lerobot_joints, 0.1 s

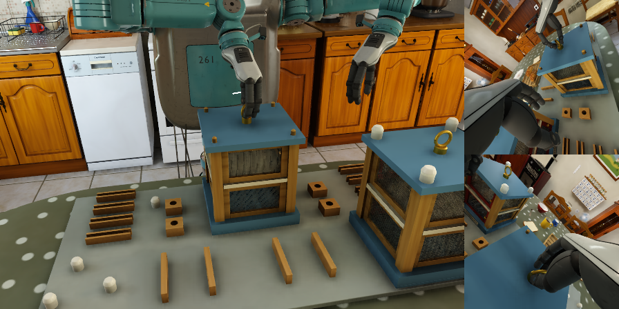R joints 109 15 -95 112 62 -86 93, 460 15 274, 0 -1 -100, 99 11 0, 13, tips 15 32 125, 21 60 126, 4 60 125. L joints 126 77 -113 116 106 -55 -14, 449 287 286, 0 0 -100, -64 77 0, 60, tips 15 -9 125, 21 -84 126, 4 -84 125. Torso joints 298. Base. Camera 1233 -149 591, -87 14 -48, 17 98 -3
{"right_j1.pos": 108.7, "right_j2.pos": 14.6, "right_j3.pos": -94.6, "right_j4.pos": 112.1, "right_j5.pos": 62.1, "right_j6.pos": -86.0, "right_j7.pos": 93.4, "right_grip.pos": 13, "right_thumb_x.pos": 14.6, "right_thumb_y.pos": 32.4, "right_thumb_z.pos": 124.6, "right_index_x.pos": 21.2, "right_index_y.pos": 60.1, "right_index_z.pos": 125.5, "right_middle_x.pos": 3.7, "right_middle_y.pos": 60.3, "right_middle_z.pos": 125.5, "left_j1.pos": 125.8, "left_j2.pos": 76.5, "left_j3.pos": -113.1, "left_j4.pos": 116.1, "left_j5.pos": 106.1, "left_j6.pos": -55.0, "left_j7.pos": -14.5, "left_grip.pos": 63, "left_thumb_x.pos": 14.6, "left_thumb_y.pos": -9.1, "left_thumb_z.pos": 124.8, "left_index_x.pos": 21.1, "left_index_y.pos": -84.3, "left_index_z.pos": 125.7, "left_middle_x.pos": 4.2, "left_middle_y.pos": -84.4, "left_middle_z.pos": 125.3, "t1.pos": 298.0, "forward.pos": 0.0, "left.pos": 0.0, "turn_left.pos": 0.0}

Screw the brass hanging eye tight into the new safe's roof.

{"right_j1.pos": 108.7, "right_j2.pos": 14.6, "right_j3.pos": -94.6, "right_j4.pos": 112.2, "right_j5.pos": 62.1, "right_j6.pos": -85.9, "right_j7.pos": 93.3, "right_grip.pos": 11, "right_thumb_x.pos": 15.5, "right_thumb_y.pos": 34.3, "right_thumb_z.pos": 124.5, "right_index_x.pos": 21.2, "right_index_y.pos": 59.5, "right_index_z.pos": 125.0, "right_middle_x.pos": 4.2, "right_middle_y.pos": 59.3, "right_middle_z.pos": 124.8, "left_j1.pos": 125.7, "left_j2.pos": 76.5, "left_j3.pos": -113.1, "left_j4.pos": 116.1, "left_j5.pos": 106.1, "left_j6.pos": -55.0, "left_j7.pos": -14.5, "left_grip.pos": 63, "left_thumb_x.pos": 14.7, "left_thumb_y.pos": -9.1, "left_thumb_z.pos": 124.8, "left_index_x.pos": 21.0, "left_index_y.pos": -84.8, "left_index_z.pos": 125.7, "left_middle_x.pos": 4.3, "left_middle_y.pos": -84.7, "left_middle_z.pos": 125.3, "t1.pos": 298.0, "forward.pos": 0.0, "left.pos": 0.1, "turn_left.pos": 0.0}
